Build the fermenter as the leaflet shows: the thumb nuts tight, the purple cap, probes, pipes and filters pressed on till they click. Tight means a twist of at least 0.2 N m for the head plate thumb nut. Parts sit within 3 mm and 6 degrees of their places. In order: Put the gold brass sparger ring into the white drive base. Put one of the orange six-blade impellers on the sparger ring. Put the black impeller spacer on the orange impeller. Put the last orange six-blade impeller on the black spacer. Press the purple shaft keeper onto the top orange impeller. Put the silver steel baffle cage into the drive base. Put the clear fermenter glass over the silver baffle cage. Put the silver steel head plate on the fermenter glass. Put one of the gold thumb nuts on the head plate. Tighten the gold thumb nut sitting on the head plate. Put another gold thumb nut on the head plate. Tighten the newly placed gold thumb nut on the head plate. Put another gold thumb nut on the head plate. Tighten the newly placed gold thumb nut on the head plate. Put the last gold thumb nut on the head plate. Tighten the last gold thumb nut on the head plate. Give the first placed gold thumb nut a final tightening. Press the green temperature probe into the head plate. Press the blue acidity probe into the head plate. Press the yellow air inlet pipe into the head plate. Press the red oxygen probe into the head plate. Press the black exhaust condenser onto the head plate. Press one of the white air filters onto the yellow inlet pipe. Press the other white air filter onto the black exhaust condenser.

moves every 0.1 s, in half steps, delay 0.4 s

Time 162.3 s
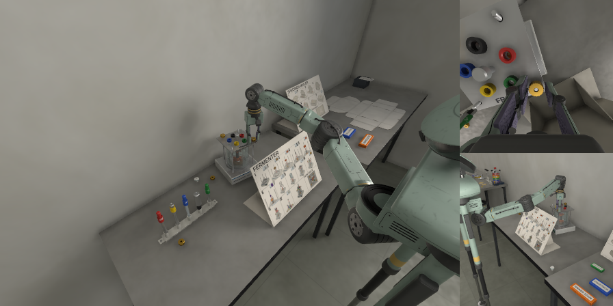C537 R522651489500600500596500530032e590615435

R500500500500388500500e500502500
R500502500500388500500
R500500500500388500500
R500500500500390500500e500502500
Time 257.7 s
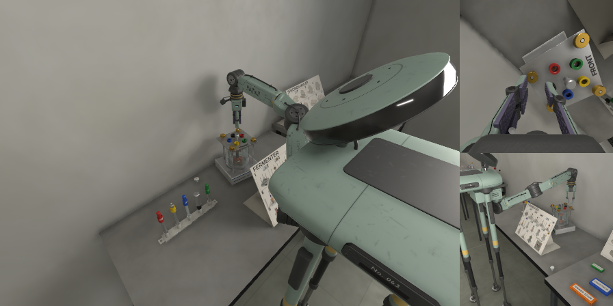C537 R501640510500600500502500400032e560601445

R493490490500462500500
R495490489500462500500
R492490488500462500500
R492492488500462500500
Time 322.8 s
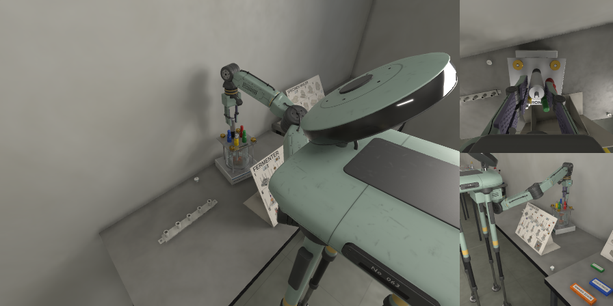C537 R495631501500600500586500551035e558603446

R459432477501510502500e451462484
R435466464501516502500e457478490
R421504454501522502500e471498500
R420536452501524502500e484510505
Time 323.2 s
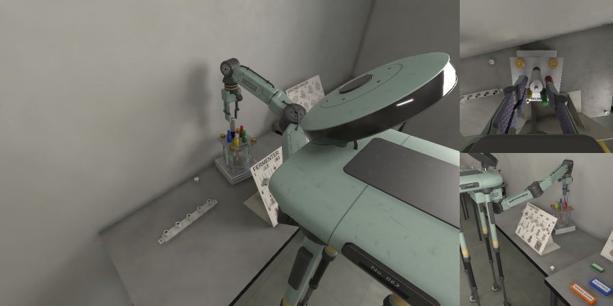C537 R495623501500600500586500550037e556601445

R422554451499522503500e491516508
R428564449499522503500e495520511
R434568450501522504500e496522512
R436572451499522506500e494524513
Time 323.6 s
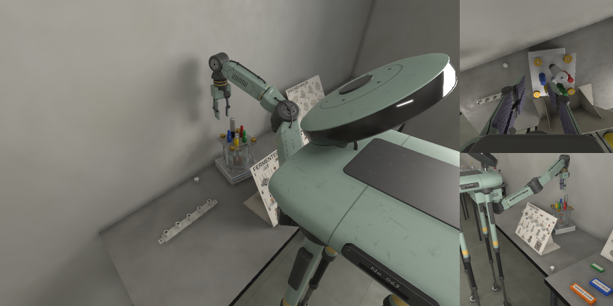C537 R481618493499600501592501539042e547596443

R438576453499520506500e490526514
R441576455498520504500e484526513
R445580457498522504500e484530513
R450584461499522503500e482530512
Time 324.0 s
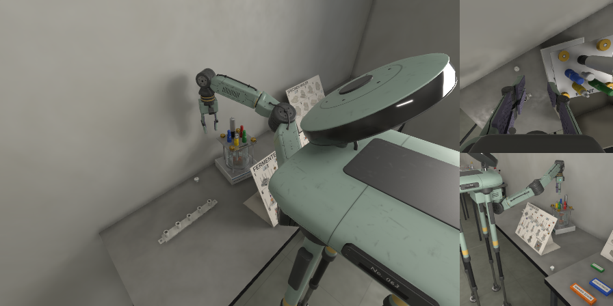C537 R466632482497600502597503523042e546600445

R454590466501522504500e484532513
R458592473499524506500e487538513
R465596483499524506500e484538513
R472598490498524504500e486540512
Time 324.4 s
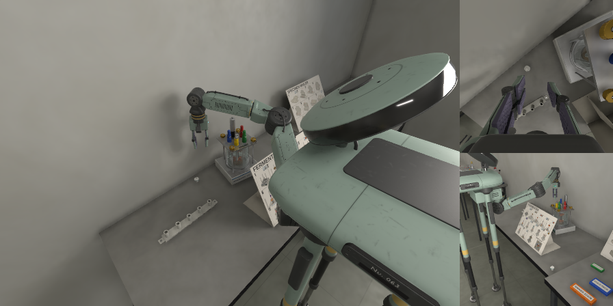C537 R453649473495600501600505507042e542605448

R479600497498524504500e489544512
R485588503499520506500e498542511
R493566507501516504500e500530507
R499540506501510502500
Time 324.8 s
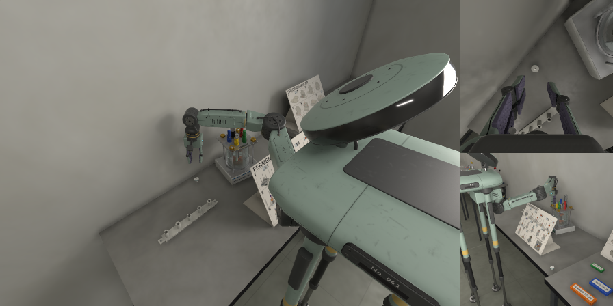C537 R445670468493600502599508490042e539613451

hold
R500502500
hold
hold
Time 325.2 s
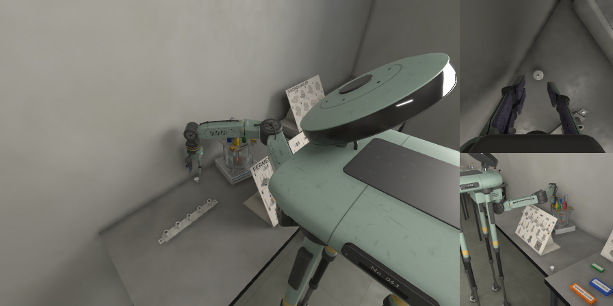C537 R442687468491600503596510475042e537621453

Re498484497
Re495456489
Re491436482
Re487432477
Re483436475
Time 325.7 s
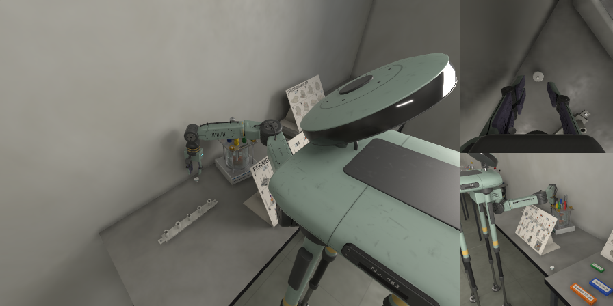C537 R442688468490600503596510475042e537622453

R500500500e480438473
Re477440469
Re481454474
hold
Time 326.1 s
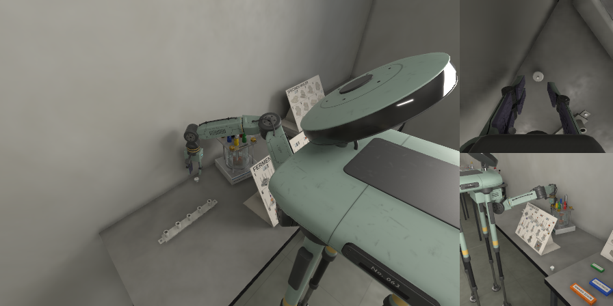C537 R442688468491600503596510475042e535611450

hold
hold
R501532502e504528514
R502562503e510558529
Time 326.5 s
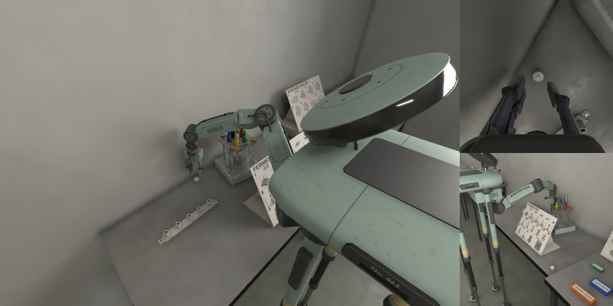C537 R442688468491600503596510475042e531599444

R504576502e513576534
R501562502e512570528
R500538500e507546517
hold
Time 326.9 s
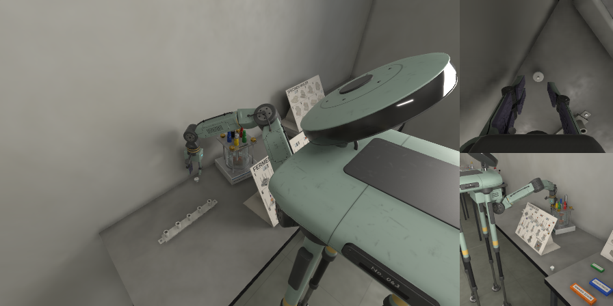C537 R442690468490599503596510475042e531600445

R500500500
R500498500500500500470
R500500500
hold
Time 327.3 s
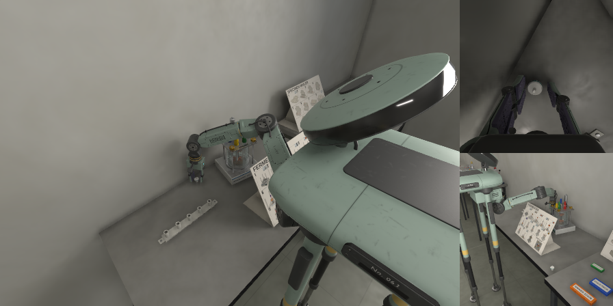C537 R442703469491600503596510475042e533614450

hold
hold
hold
hold
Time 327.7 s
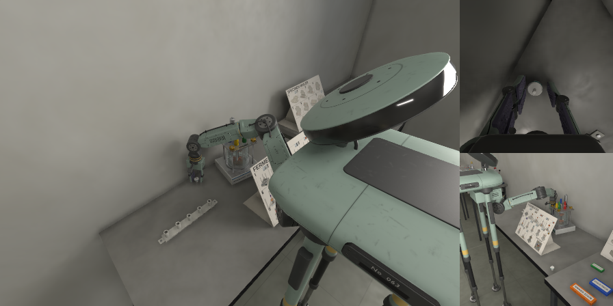C537 R442703469491600503596510475038e533614451

hold
hold
hold
hold
